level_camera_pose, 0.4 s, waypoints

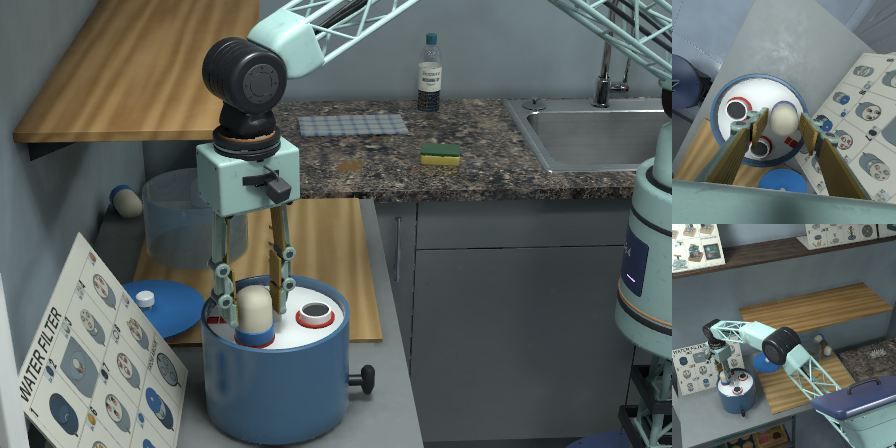R -115 738 1233, 0 100 0, -87 0 -49, 63. Camera 946, 0 45 90, 100 0 0
R471684558500600500413500451063

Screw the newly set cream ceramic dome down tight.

R471684558500600500461500408063
